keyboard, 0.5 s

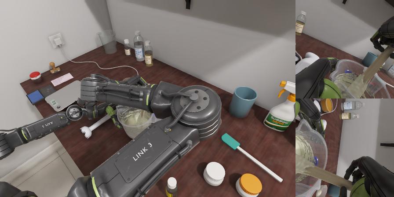R -36 447 459, 75 66 -6, 9 0 100, 8, tips 17 31 107, 19 62 108, 7 46 63, -10 43 56, -22 42 51. L -125 558 485, 84 38 -39, -46 13 -88, 96, tips 16 19 119, 21 -117 118, 4 -112 121, -13 -109 120, -29 -107 100. Camera 648, -6 69 72, 100 8 0

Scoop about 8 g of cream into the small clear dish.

R> d25 f22 s2 i1 j15 x8 index -1 1 0
